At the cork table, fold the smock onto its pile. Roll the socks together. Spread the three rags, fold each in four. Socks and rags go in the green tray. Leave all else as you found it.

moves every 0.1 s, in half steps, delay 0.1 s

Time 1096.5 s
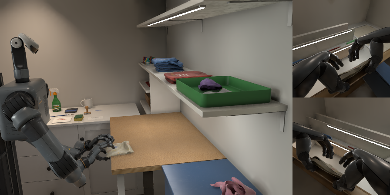C512 R440654602582531548527405516053t517512624i527581625m506581625r484581621e408620498 L437653621589531467471595511051t517486624i527418625m506419625r484420621e310628629

Rt500504500i500495500m500495500r500495500 L498500500t500496500i500505500m500505500r500505500
R498500498t500504500i500495500m500495500r500495500 L498498500i500505500m500505500r500505500
R498500498t500504500i499494500m500495500r500495500 L498498502t500496500i499506500m500505500r500505500
Rt500504500i499494500m500495500r500495500 L498500502t500496500i499506500m500505500r500505500
R498500500t500504500i499493500m500495500r500495500 Lt500496500i499506500m500505500r500505500
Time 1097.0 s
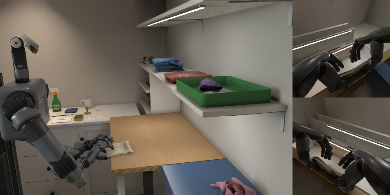C512 R440654601582531548527405516040t517517624i526573625m506573624r485573621e408620498 L437653622589531467471595511038t517481624i526426625m506427625r485427621e310628629

R496500500t500505500i499493500m500495500r500495500 L498502500t500496500i499506500m500505500r500505500
Rt500505500i499493500m500495500r500495500 Lt500496500i499506500m500505500r500505500
R498500498t500505500i499493500m500495500r500495500 L496500500t500496500i499506500m500505500r500505500
Rt500505500i499493500m500495500r500495500 Lt500495500i499507500m500505500r500505500
R498502498t500506500i499493500m500495500r500495500 L498500502t500495500i499507500m500505500r500505500
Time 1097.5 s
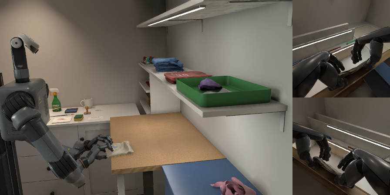C512 R439654601582531548527405516024t517524624i525563625m506566625r486566621e408620498 L436653622589531467471595511024t517476624i525435625m506435625r486435621e309627629

Rt500506500i499493499m500495500r500495500 L498502502t499495500i499507500m500505500r500505500
R498502500t500506500i499493499m500495500r500495500 Lt499495500i499507500m500505500r500505500
Rt500506500i499493500m500495500r500495500 L498502500t500495500i499507499m500505500r500505500
R498500500t500506500m500495500r500495500 Lt500495500i499508499m500505500r500505500
R498500498t500506500i499494499m500495500r500495500 L498502500t500494500i499507499m500506500r500505500
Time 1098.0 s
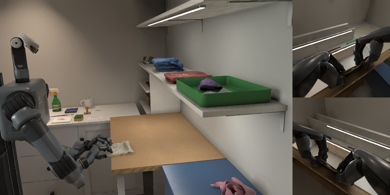C512 R439654601582531548527405516007t517532624i524553625m506558625r486558621e408620498 L436653622589531467471595511009t517469624i524445625m506442625r486442621e309627629

R498502498t500507500m500495500r500495500 Lt500493499i499507498m500506499r500505500
Rt500508499m500494499r500495500 Lt500497499i500504499m500507499r500506500
Rt500504499i500497499m500494499r500495500 L500502502t501494498i500505498m500504498r501507500
Rm500493499r500495500 Lt502482495i499511496m500506497e500502494
Rt501512497i499493498m500497498 Lt503473490i499517493m500507495
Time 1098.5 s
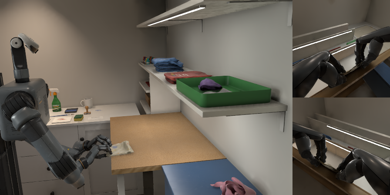C512 R438654601582531548527405516003t517534625i524552625m506553626r487551621e408620498 L436653622589531466471595511004t516467624i524447625m506446626r487450622e309627629

Rt502524492i499487495m500494496 Lt505467485i498521490m500510494
Rt504535485i498481491m500491494
Rt504536483i498478490m500489494 Lt505469486m500511495
hold
hold
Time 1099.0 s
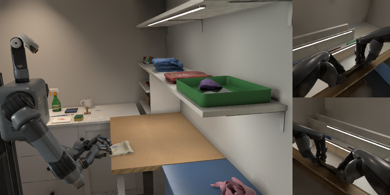C512 R438654601582531548526405516000t516537624i524553626m506554626r487550622e408620498 L436653622589530467472595511001t516464623i524447626m506444625r487451622e309628628

Li498522490
hold
hold
Lm500512494
Lt505469486
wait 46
R500500500 L500500500
R498494500 L498494500
R498488500 L498488500
R498480498 L498480500
R500472498498500502500 L498472500502498502500i498522490
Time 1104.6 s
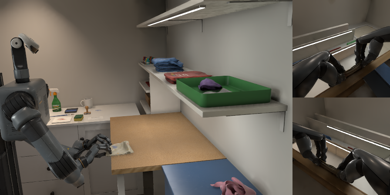C512 R438652601582531549527405516000t516538624i524552626m506554626r487548621e408620497 L435651622589531467471595511001t516463623i524447626m506444625r487451622e308627628

R502468498498500504500 L500468500502498504500
R504466498498500504500e515484487 L504466500502500506500
R506466498496500506500e515482487 L506466500504500506500
R506466500495500508500e511484485 L508466503504500506500
R508466499495500508500 L508466501504500506500
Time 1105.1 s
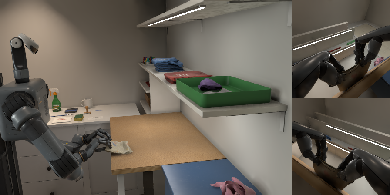C512 R439644601580535548530407518000t515538624i524552625m506554626r487548621e411616493 L436643622588536468467593512001t516463623i524448626m506444625r487452622e305625630

R508466497496500506500 L508466501503500508500
R510466497496500506500 L510466501503500508500
R512468499495500508500 L512466501503498508500
R514468497495502508500 L512466499502498506500
R514468495495500508500 L514468499502500506500
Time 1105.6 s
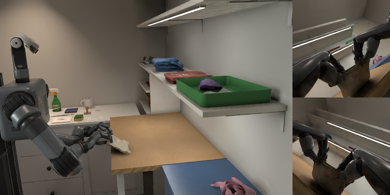C512 R441635601577543546537410522000t515538624i524552625m506554626r487548621e413613489 L438634621585543469460590515001t516463623i524448626m506444625r487452622e303623635

R514468495496500506500 L514468499503500508500
R516470495496500506500e513480489 L516468499503500508500
R516470495495500508500e513480489 L518468499503500508500
R518470495495500508500e511482489 L518470499503500508500
R519470493496502506500e509482489 L518470499504498506500
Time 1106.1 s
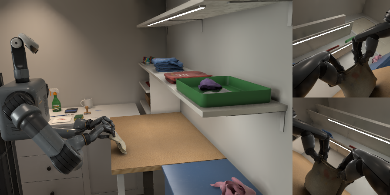C512 R445627600574550544543414526000t515538624i524552625m506554626r487548621e416608486 L442626620581550470453587517001t516463623i524448626m506444625r487452622e306622645

R519470491496502506500 L518470497504498506500
R517470491496500506500 L518468495504500506500
R517472491496500506500t506533484 L516470497504500506500
R519470491496500506500 L516470497504500506500
R519470489496500506500 L518470495504498506500
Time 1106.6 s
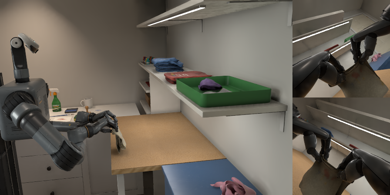C512 R450619598571556542548417529000t515538624i524552626m506554625r487548621e418603483 L447618619578556471448583520001t516463623i524448626m506444625r487452622e312619656

R517472487496502506500 L519470493504498506500
R515476487496502506500 L515474493502500506500
R513480489e509478489 L512480497502500504500
R511486491498500502500 L510486499502500504500
R509490493498500502500 L508488499
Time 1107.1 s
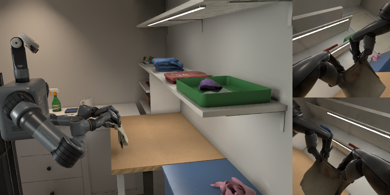C512 R453612596568561541552421531000t515538624i524552626m506554625r487548621e420598480 L451611616575561472443580521001t516463623i524448626m506445625r487452622e320615667

R506494494498502502500
L502498502502498500500
L500500504
hold
hold
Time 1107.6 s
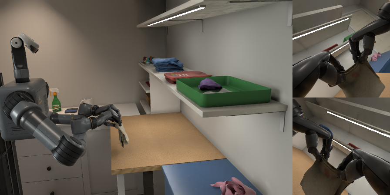C512 R455610595567562540554422531000t515538624i524552626m506554625r487548621e421597479 L452609615574562473442578521001t516463623i524448626m506445625r487452622e323614669

hold
hold
hold
hold
hold
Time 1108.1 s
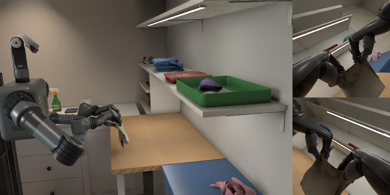C512 R454610596567562540554422531000t515538624i524552626m506554625r487548621e421597479 L452609615574562473442578521001t516463623i524448626m506445625r487452622e323614669

hold
hold
hold
hold
hold
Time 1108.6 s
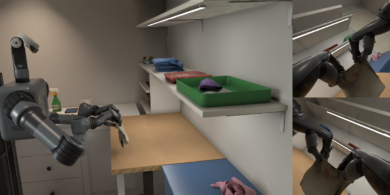C512 R454610596567562540554422531000t515538624i524552626m506554625r487548621e421597479 L452609616574562473442579521001t516463623i524448626m506445625r487452622e323614669

hold
hold
hold
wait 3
L502498504
R503496492 L502494498
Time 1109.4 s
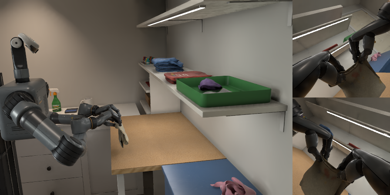C512 R454610596567562540554422531000t515538624i524552626m506554625r487548621e421597479 L452609616574562473442579521001t516463623i524448626m506445625r487452622e323614669

R505488486 L504488494
R507482480 L507482486
R508476476 L509476481
R508474474 L509472481
R510474475500500498500 L509472481
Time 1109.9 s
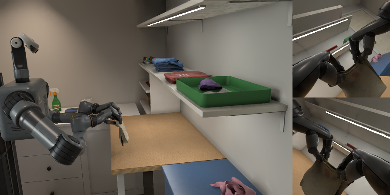C512 R456606592567562540554422531000t515538624i524552626m506554625r487548621e420595476 L453605612574562473442578521001t516463623i524448626m506445625r487452622e327614671

R510474475 L509474481e535496516
R508474476e498472476 L509474481500500498500e535496514
R507478480 L507478484e527496510
R505484484 L505484488e520496505
L502492494e512498503
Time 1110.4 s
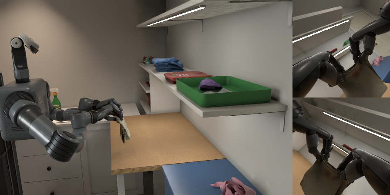C512 R458599586568562540553421531000t515538624i524552626m506554625r487548621e419588470 L455598606574562473442579521001t516463623i524448626m506445625r487452622e335613674

R502498496 L502496500e504498502
Le502500500
hold
hold
R500500498
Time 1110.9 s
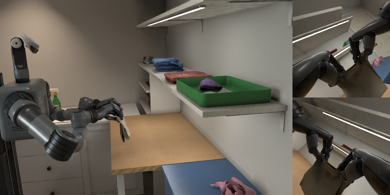C512 R458599586568561540553421531000t515538624i524552626m506554625r487548621e419587469 L455598606574562473442579521001t516463623i524448626m506445625r487452622e337613674

R500498498 L500496502
R500492498e498490498 L500490502e500490502
R500482498e498480498 L500482502e500480500
R500474498e498472498 L500474502e500472500
R500466498e498466500 L500466502e500466500
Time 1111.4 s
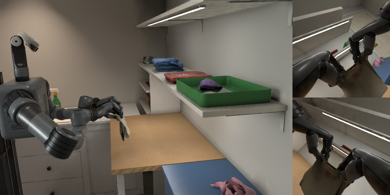C512 R458596586568561540553421531000t515538624i524552626m506554625r487548621e419585469 L455595606574562473442579521001t516463623i524448626m506445625r487452622e337611675

R500458498e500460498 L502456502e502458502
R500452498e500454498 L502450502e506454504
R502452498e500454498 L500450502e504454506
R502458498e500458498 L500456502e502456502
R500462498e498460500 L502462502e500460500
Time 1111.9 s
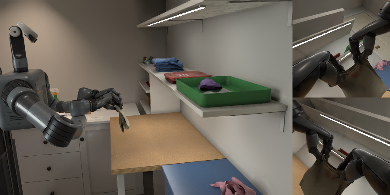C512 R458584586568561540553421531000t515538624i524552626m506554625r487548621e419574469 L455584605574562473442579521001t516463623i524448626m506445625r487452622e338600675

R500462498e498460500 L502462502e500460500
R500460498e500460500 L500460502e500458500
R500458498e500458498 L500458504e500458502
R500460498e500460498 L502460504e500460502
R500464498e498462500 L502462502e500462500
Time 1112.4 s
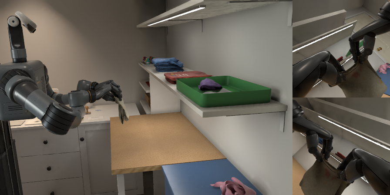C512 R458572586568561540553421531000t515538624i524552626m506554625r487548621e419563469 L455571605574562472442579521001t516463623i524448626m506445625r487452622e338589675

R500464498e498462500 L502462502e498460498
R500460498e500458500 L500460502e498458500
R500460498e500458498 L500460502e500458500
R500460498e500458498 L500460504e500458502
R502462498e500460498 L502460504e500460500
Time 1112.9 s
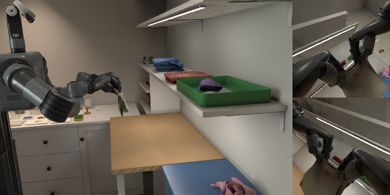C512 R458561586568561540553421531000t515538624i524552626m506554625r487548621e419552469 L455560605574562473442579521001t516463623i524448625m506444625r487452622e338578675

R502460498e500460500 L502458502e502458500
R500462498e498460500 L502462502e500460500
R500462498e500460498 L500462502e500460500
R500464498e500460498 L500462502e498460500
R500460498e498460498 L502458504e500458500
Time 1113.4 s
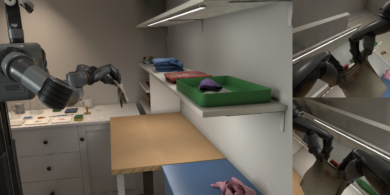C512 R458550586568561540553421531000t515538624i524552626m506554625r487548621e419541469 L455549605574562473442579521001t516463623i524448625m506445625r487452622e338567675

R500460498e498460500 L502460504e500458500
R500460498e500458500 L500460502e500458500
R500460498e500458500 L500460502e500458502
R500462498e500460498 L500462502e500460500
R500462498e498460498 L502462502e500462500
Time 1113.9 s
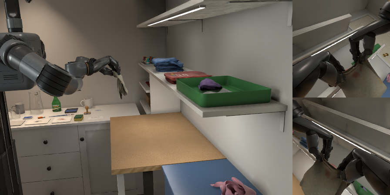C512 R458539586568561540553421531000t515538624i524552626m506554625r487548621e419530469 L455538605574562473442579521001t516463623i524448626m506445625r487452622e338555675

R500462498e498460498 L502462502e500460500
R500468498e498462500 L502466502e496462498
R502476498e498466500 L500476504e492468493
R502484498e498478500 L500484502e494480496
R500494498 L500492502e500492500
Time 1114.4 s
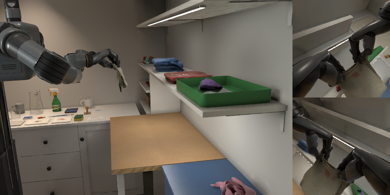C512 R458531586568561540553421531000t515538624i524552626m506554625r487548621e419520469 L455530606574562473442579521001t516463623i524448626m506445625r487452622e337545675

Le502498502
hold
hold
hold
hold
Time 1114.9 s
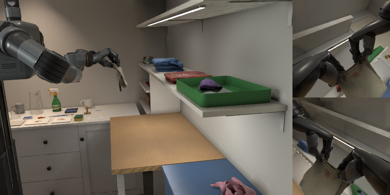C512 R458530586568561540553421531000t515538624i524552626m506554625r487548621e418519469 L455529606574562473442579521001t516463623i524448626m506445625r487452622e337545674

hold
hold
hold
hold
B502500498
B511500488
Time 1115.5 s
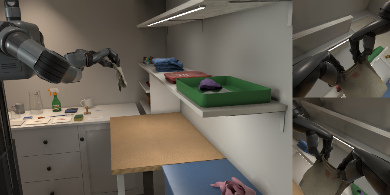C512 R458530586568561540553421531000t515538624i524552626m506554625r487548621e418519469 L455529605574562473442579521001t516463623i524448626m506445625r487452622e337545674

B526499473
L512502501 B539498457
B549498448
B555497443
R511504493 B556497441
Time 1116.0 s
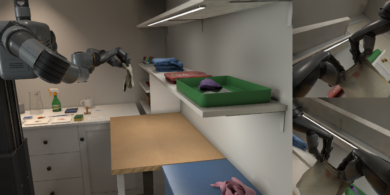C512 R470529576572561534555421526000t515538624i524552626m506554625r487548621e423519462 L470528596571561466445579527001t516463623i524448626m506445625r487452622e365545675

L498498498 B553497445
B545498455
B533499467
B519499482
hold
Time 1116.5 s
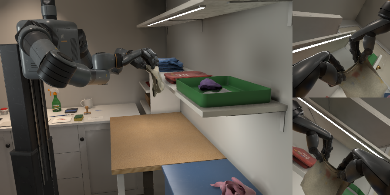C512 R500530549576562519560421514000t515538624i524552626m506554625r487548621e427519448 L504529569562562452451579537001t516463623i524448626m506445625r487452622e412545669

R489496507 L489496509
R490496505
hold
L506500498
hold
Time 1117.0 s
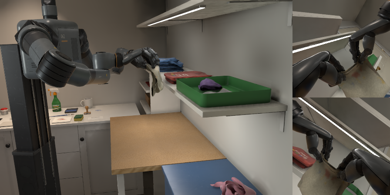C512 R501529548577561517560421514000t515538624i524552626m506554625r487548621e429519448 L505529567562561451452579538001t516463623i524448626m506445625r487452622e414545669

hold
hold
hold
hold
R500500500 L500500500
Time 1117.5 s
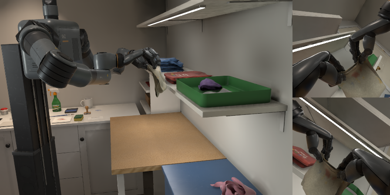C512 R502530547577561517560421513000t515538624i524552626m506554625r487548621e428519448 L506529567562562451452579538001t516463623i524448626m506445625r487452622e415545669

hold
hold
hold
hold
hold
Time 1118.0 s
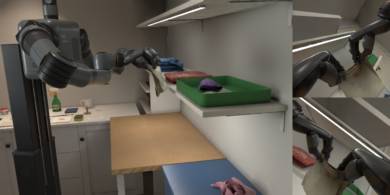C512 R502530547577562517560421513000t515538624i524552625m506554625r487548621e429519448 L506529566562562451452579538001t516463623i524448625m506445625r487452622e414545669

hold
hold
hold
hold
hold
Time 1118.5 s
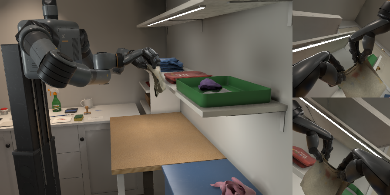C512 R502530547577561517560421513000t515538624i524552625m506554625r487548621e429519448 L506529566562562451452579538001t516463623i524448625m506445625r487452622e414545669

hold
hold
hold
hold
hold
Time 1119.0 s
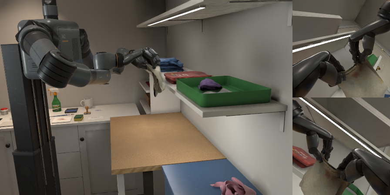C512 R502530547577561517560421513000t515538624i524552625m506554625r487548621e429519448 L506529567562562451452579538001t516463623i524448625m506445625r487452622e414545669

hold
hold
hold
hold
R500496498 L502494500
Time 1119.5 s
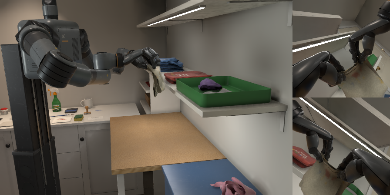C512 R502530547577561517560421513000t515538624i524552625m506554625r487548621e429519448 L506529567562562451452579538001t516463623i524448625m506445625r487452622e414545669

R502490498 L504488498
R504482496500500498500 L504482498498500498500
R506478494 L506478496
R508472495500500498500 L508470495
R509466493500498496500 L509466493498500498500
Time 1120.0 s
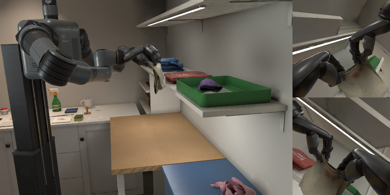C512 R503526547577561517559421513000t515538624i524552625m506554625r487548621e429518448 L506526566562561451452580537001t516463623i524448625m506444625r487452622e417544669

R513462491e501474490 L513462491498498496500
R517458489502500496500e503470490 L517458489498498496500
R521458485502500496500 L519458485498498496500
R523462482500498496500 L523462484
R530472478500496498500 L528470478498498498500
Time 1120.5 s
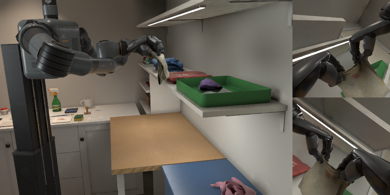C512 R508515544579558519556418513000t515538624i524552625m506554625r487548621e429511446 L511514562565558450454582535001t516463623i524448625m506444625r487452622e428542668

R536480474 L532478472
R538488471500498500500 L536486470500496500500
R538492471500496500500 L536492470500496500500
R538494471500496498500e489482489 L536494472500496500500e542500469
R538496471500496498500 L534496472500496500500e540500469
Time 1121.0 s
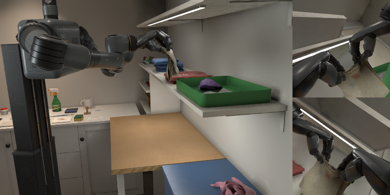C512 R518510536579558521556418515000t515538624i524552625m506554625r487548621e426506443 L520510555566557452454582534001t516463623i524448625m506444625r487452622e441542660

R538496471500496500500 L534496472500496500500e534502466
R538498471500496500500 L534498472500496498500e533502464
R538498469500496500500 L534498470500496498500
R538500469500496500500 L536498470500496500500
R538498469500496500500 L536498470500496500500
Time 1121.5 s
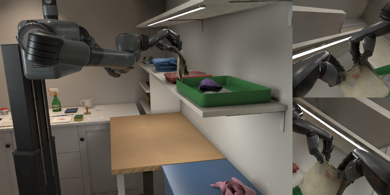C512 R528510528578557524555418517000t515538624i524552625m506554625r487548621e424503441 L530509547569557455453582532001t516463623i524448625m506444625r487452622e451542651

R538500471500496500500 L534500470500496500500
R538500471500496500500 L534500470500496500500
R536500468502496500500 L534500470
R536500468502496500500e504510504 L532500468500496500500
R538498469500496498500 L532500468
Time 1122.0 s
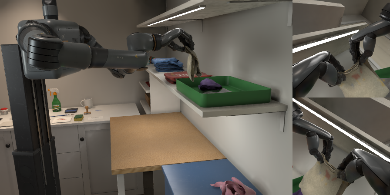C512 R539510520577557528554418519000t515538624i524552625m506554625r487548621e424506441 L540509539570557457451582530001t516463623i524448625m506444625r487452622e458542640

R536500468 L534500468500496500500
R536502466500496500500 L534502468
R536500468 L532502468500496498500
R538500471500496500500 L534500470500496498500
R538500471500496500500 L534500470500496500500e519488463
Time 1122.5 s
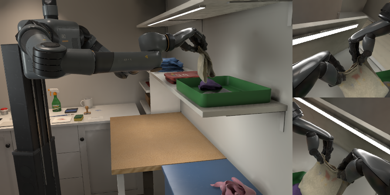C512 R549510511576557530553418521000t515538624i524552625m506554625r487548621e426512444 L550509530572557460450582529001t516463623i524448625m506444625r487452622e463541628

R538502471500496500500 L534500472500496500500e519486463
R540500473500496500500 L536502472500496500500e515488461
R540500473500496500500 L536502472498496500500e513488459
R542502475500494500500 L536502474500494500500
R542504477500494500500 L536504476500494502500
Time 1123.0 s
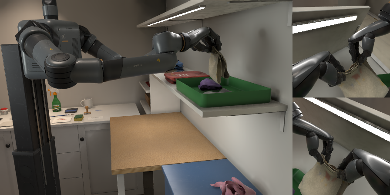C512 R560510503574558533553418524000t515538624i524552625m506554625r487548621e431520451 L560510522573557463449582526001t516463623i524448625m506444625r487452622e468537617

R542506477498496502500 L538506478500494502500
R544506479498496504500 L538508478502494502500
R543508481498494504500 L537508480502494504500
R541508481498494504500 L537508480502494506500e518464471
R539508485498494504500 L533510482504494504500e521458479
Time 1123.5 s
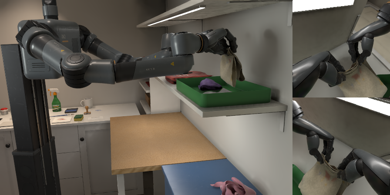C512 R572513497571560537553420528000t515538624i524552625m506554625r487548621e441522460 L571512516573560468445580524001t516463623i524448625m506444625r487452622e471532606

R535508486498494504500 L529508488504494504500e519462483
R529508490496496504500 L525508492502496504500e513470485
R523504492498498504500 L520504493500496504500e509474485
R514502495498498502500 L512502495500496502500e505482486
R508502497498498502500 L508502497
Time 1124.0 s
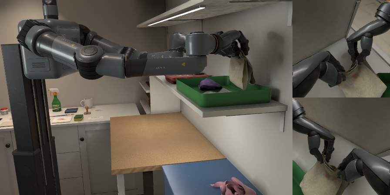C512 R581515494567563539555423532000t515538624i524552625m506554625r487548621e450516469 L579514513572564472440577522001t516463623i524448625m506444625r487452622e475523601

R504502498 L504502498
hold
hold
hold
hold
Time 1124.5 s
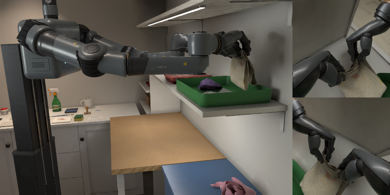C512 R582515494566564539555423533000t515538624i524552625m506554625r487548621e452515471 L579514512572564473440577522001t516463623i524448625m506444625r487452622e475522599

hold
L500498502
hold
L500500502
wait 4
R500502500 L500502500502500502500
R500506498500500502500 L500506500
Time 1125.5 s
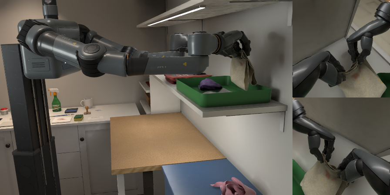C512 R582515494566564539555423533000t515538624i524552625m506554625r487548621e452515471 L579514513572564473440577522001t516463623i524448625m506444625r487452622e475522600

R500510498 L498512500500500502500
R498514498498500502500 L498516500502500504500
R498520500498500504500 L498518500502500506500
R496522498498500506500 L496522498502500506500
R496522498496500506500 L494526498502498506500
